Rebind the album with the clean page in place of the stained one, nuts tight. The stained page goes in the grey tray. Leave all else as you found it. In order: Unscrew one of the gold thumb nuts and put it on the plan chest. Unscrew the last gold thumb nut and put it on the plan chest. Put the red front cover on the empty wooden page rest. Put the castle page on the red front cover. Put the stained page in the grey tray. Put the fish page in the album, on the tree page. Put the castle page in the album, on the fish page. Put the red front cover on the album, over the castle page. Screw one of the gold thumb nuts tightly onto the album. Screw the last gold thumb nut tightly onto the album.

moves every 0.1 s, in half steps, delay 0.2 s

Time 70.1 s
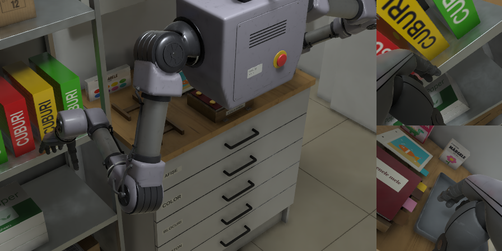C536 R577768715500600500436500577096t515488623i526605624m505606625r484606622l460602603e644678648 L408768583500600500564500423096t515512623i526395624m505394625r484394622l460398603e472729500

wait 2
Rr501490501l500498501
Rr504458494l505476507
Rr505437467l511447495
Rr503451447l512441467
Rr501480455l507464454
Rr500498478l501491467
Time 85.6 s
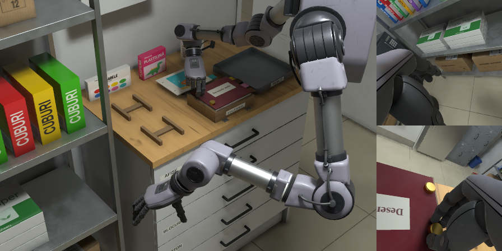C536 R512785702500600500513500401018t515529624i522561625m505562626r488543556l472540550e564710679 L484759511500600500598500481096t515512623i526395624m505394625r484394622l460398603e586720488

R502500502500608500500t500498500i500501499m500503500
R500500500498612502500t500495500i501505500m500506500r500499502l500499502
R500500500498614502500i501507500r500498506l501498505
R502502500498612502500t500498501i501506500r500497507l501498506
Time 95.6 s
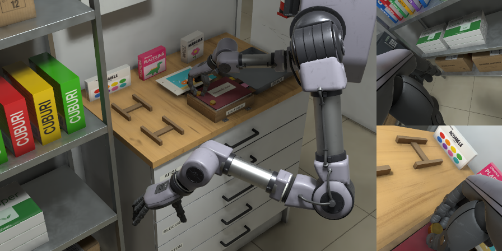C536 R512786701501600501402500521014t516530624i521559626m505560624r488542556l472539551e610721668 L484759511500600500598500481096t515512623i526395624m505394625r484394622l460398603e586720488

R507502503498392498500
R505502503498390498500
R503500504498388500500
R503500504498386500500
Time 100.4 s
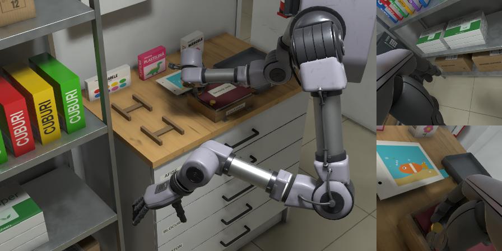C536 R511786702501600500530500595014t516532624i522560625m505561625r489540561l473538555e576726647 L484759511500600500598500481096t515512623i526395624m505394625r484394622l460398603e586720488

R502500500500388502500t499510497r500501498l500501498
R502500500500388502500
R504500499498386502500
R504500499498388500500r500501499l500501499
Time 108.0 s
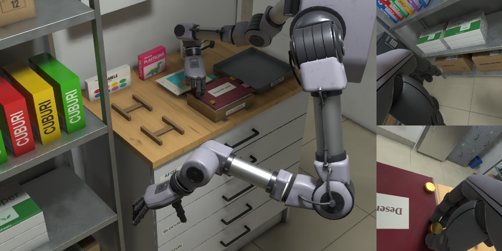C536 R512785702500600500513500401018t516529624i522562626m505562626r488542556l472539551e564710679 L484759511500600500598500481096t515512623i526395624m505394625r484394622l460398603e586720488

R502500502500608500500t500495500i501506499m500507500r500499503l500499502
R500500500498610502500t499496500i501507499r500499505l500499504
R502500498498612502500r500498506l500499505
R502500498500612502500t499500500i500501500r500499506l500499505
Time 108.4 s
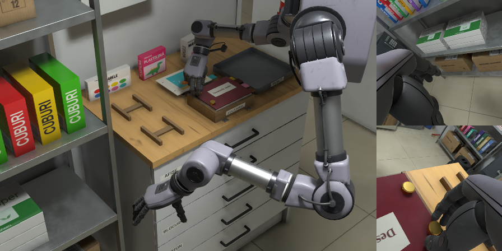C536 R512784702501600501444501417028t516525625i522568625m505568626r488541559l473539553e589713685 L484759511500600500598500481096t515512623i526395624m505394625r484394622l460398603e586720488

R502500498500610502500l500499504
R499498496499606504500r500500503
R500498498501602504500
R500500498502606502500l500500501
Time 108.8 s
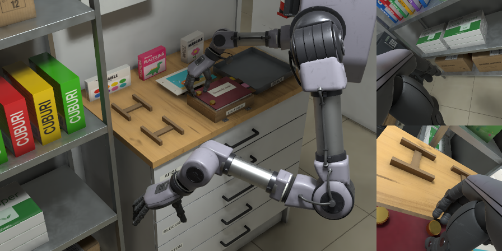C536 R512784702501600500401501483029t515525625i522569625m505569626r489540565l473537559e608716679 L484759511500600500598500481096t515512623i526395624m505394625r484394622l460398603e586720488

R498502498502608502500
R498500498502612502500
R500500498502610500500
R500500500502610500500
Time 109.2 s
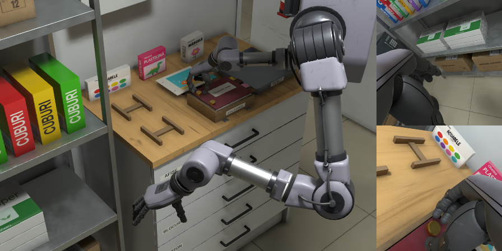C536 R512784702500600499419501559029t515525625i522569625m505569626r489540566l473537560e608724660 L484759511500600500598500481096t515512623i526395624m505394625r484394622l460398603e586720488

R498500500502614500500
R498500500502614500500
R498500498502612498500
R500500498502612498500
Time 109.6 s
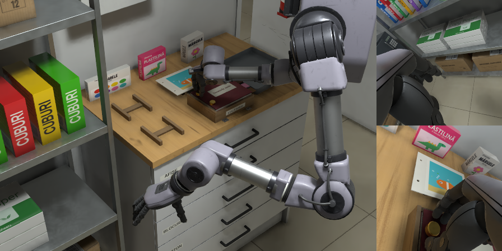C536 R512784702499600499489501599029t515525625i522569625m505569626r489540566l473537560e592728648 L484759511500600500598500481096t515512623i526395624m505394625r484394622l460398603e586720488

R500498498502610498500
R500498500502612498500
R498498500500612498500
R500498500500612498500t500501500i500501501m500499500
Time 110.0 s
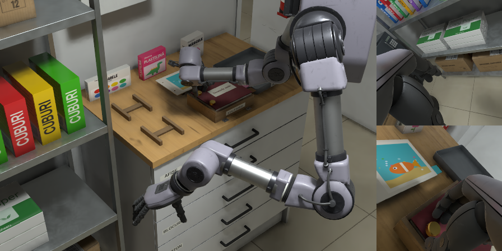C536 R512785702499600500566501575029t515525625i522569625m505569626r489540566l473537560e569724648 L484759511500600500598500481096t515512623i526395624m505394625r484394622l460398603e586720488

R500500502499580496500t500505500i500497501m500495500
R501504504499534496500t500505500i500496500m500494500
R502506502t500505500i499493500m500494500
Rt500505500i499494500m500494500
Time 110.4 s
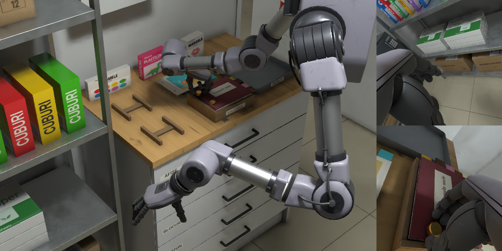C536 R512785702500600501596500528022t515528625i522567626m505565626r489540566l473537560e555717655 L484759511500600500598500481096t515512623i526395624m505394625r484394622l460398603e586720488

Rt500499500i499494500m500494500
Ri499493500m500499500
Ri499493499m500500499
R498500500498466500500t500507499i500498499m500497499
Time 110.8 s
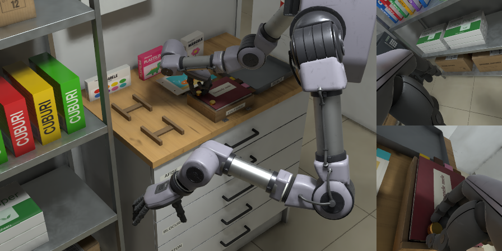C536 R512785702500600500596500528017t515529625i522561626m505560626r489540566l473537560e555717655 L484759511500600500598500481096t515512623i526395624m505394625r484394622l460398603e586720488

R496500499498422502500t501512497i500498498m500494498r500500498l500500498
R497502496500396502500t501514496i500494497m500492497r500500497
R500500498502390500500r500500497l500500497
R500500498502390500500t500511497i499492498r500500497
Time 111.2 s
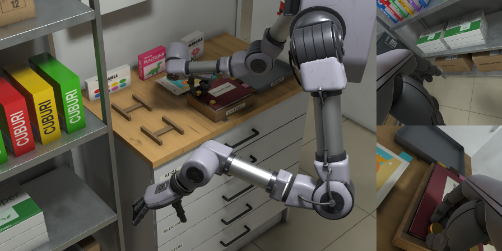C536 R512785702500600499572501569014t516531624i522560625m505560626r489540564l473537558e566723650 L484759511500600500598500481096t515512623i526395624m505394625r484394622l460398603e586720488

R500500498500388502500r500500497l500500498
R500498498500388502500r500500497l500500498
R502500498500390502500
R502500498500390502500r500501497l500500498
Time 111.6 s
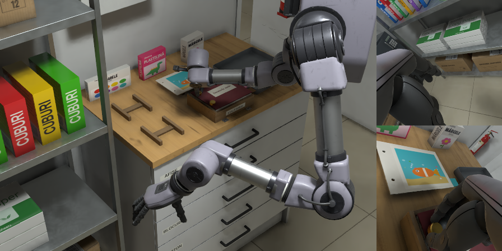C536 R512785702501600500497500600014t516530624i522560626m505560626r489540560l473537555e588728647 L484759511500600500598500481096t515512623i526395624m505394625r484394622l460398603e586720488

R502498500500390502500
R504498499498390500500r500501498l500501498
R504500499498390500500
R504500499498390502500r500501499l500501498
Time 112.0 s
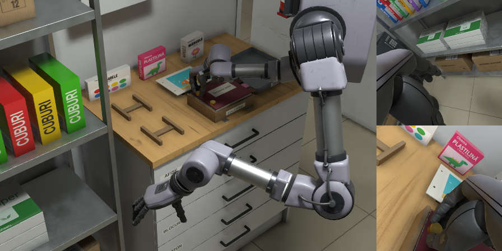C536 R512785701501600500425500566014t516530624i522560626m505560626r488541557l473538553e606725657 L484759511500600500598500481096t515512623i526395624m505394625r484394622l460398603e586720488

R504498501498390502500
R504500501498394500500
R505500503498396498500r500501499l500501499
R505500503498392498500
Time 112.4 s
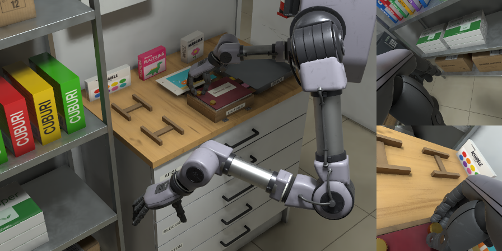C536 R512785701500600501400500491014t515530624i522560626m505560626r488542557l473539551e609717676 L484759511500600500598500481096t515512623i526395624m505394625r484394622l460398603e586720488

R503498504498390498500
R503498504498388498500
R501498506498388498500
R501498506498388498500
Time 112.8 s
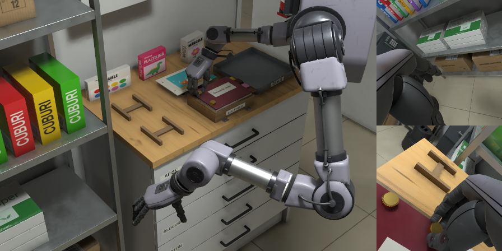C536 R513785701500600502430501428014t515531624i522560626m505560626r488543556l472540551e598713684 L484759511500600500598500481096t515512623i526395624m505394625r484394622l460398603e586720488

R501498504498388498500
R500494502497414496500
R500488502499456496500
R502490502
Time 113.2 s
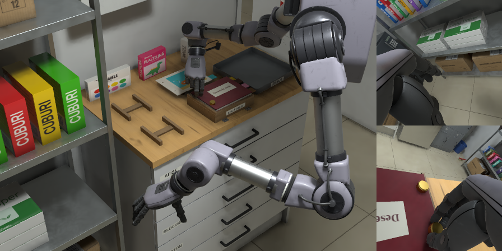C536 R513785702499600500509500400014t515531624i522560626m505560626r488543556l472540551e567711680 L484759511500600500598500481096t515512623i526395624m505394625r484394622l460398603e586720488

Rt500510498i500494498l500501500
R500498498t500508498i500495498m500494497
hold
Ri500497499
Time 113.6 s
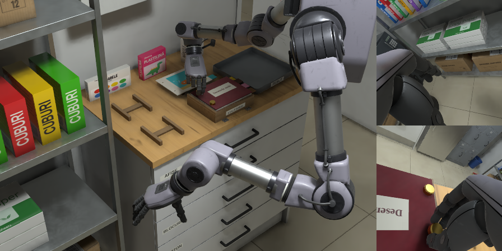C536 R513784702500600500515500401014t514530625i521559626m505560626r488543556l472540551e565710680 L484759511500600500598500481096t515512623i526395624m505394625r484394622l460398603e586720488

R495494497500516500500t501510497m500495498
R488482488500544500500
R482478481500568500500
R479488475500582500500t501511497i500495498m500494497
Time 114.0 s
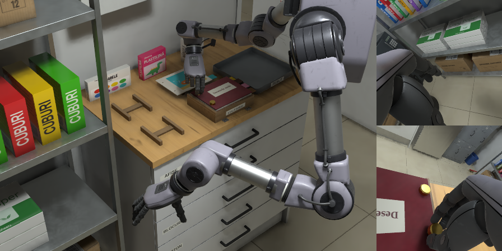C536 R512782701500600500506500400015t514529624i522559625m505559625r488543556l472540551e567711680 L484759511500600500598500481096t515512623i526395624m505394625r484394622l460398603e586720488

R476496472498588500500t502512497i500494498
R476500470498588502500t502513497m500493497
R476502472500590502500
R476504472500590502500t501513497
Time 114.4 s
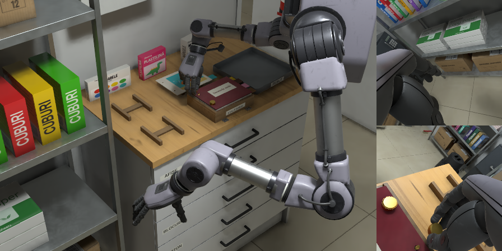C536 R506780695501600500441501419014t515530624i521559625m505559625r488543556l472540551e588715682 L484759511500600500598500481096t515512623i526395624m505394625r484394622l460398603e586720488

R477516474500584502500
R477536476500580502500
R482558481500562502500
R490578490500530502500
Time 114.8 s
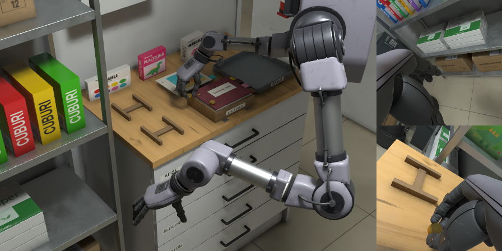C536 R502784689501600500405501470014t515530625i522559625m505559625r488543556l472540551e597722670 L484759511500600500598500481096t515512623i526395624m505394625r484394622l460398603e586720488

R496574499
R500552500502502502500
R502528500t500506498i500497499m500497499
Rt500501500i500499500m500499500
